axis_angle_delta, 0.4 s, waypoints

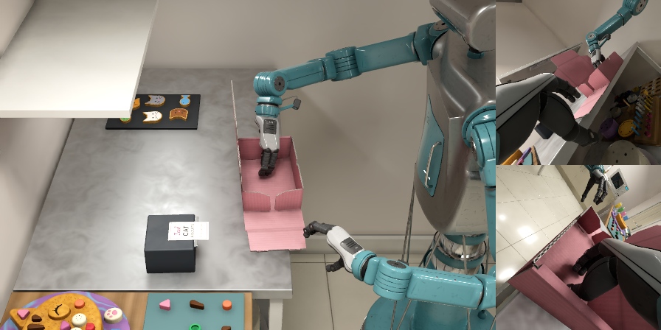R 557 -37 898, 18 2 -98, -9 100 1, 29, tips 15 24 124, 20 67 125, 4 69 125. L 427 287 907, 47 -48 -75, -49 57 -66, 76, tips 15 -1 125, 21 -92 126, 4 -92 126. Base. Camera 571 1429 2015, 2 -80 -60, -100 -2 0

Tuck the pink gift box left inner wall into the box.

right position: 0.0 -0.3 -1.5; rotation: -0.92 0.38 -0.08 0.7; gripper: 3.1; thumb: 0.1 0.0 0.0; index: 0.1 0.4 0.1; middle: 0.0 0.0 0.0
left position: -1.1 0.5 -8.0; rotation: -0.75 -0.46 0.47 9.3; gripper: 7.6; thumb: 0.0 0.0 0.0; index: 0.0 0.0 0.0; middle: 0.0 0.0 0.0
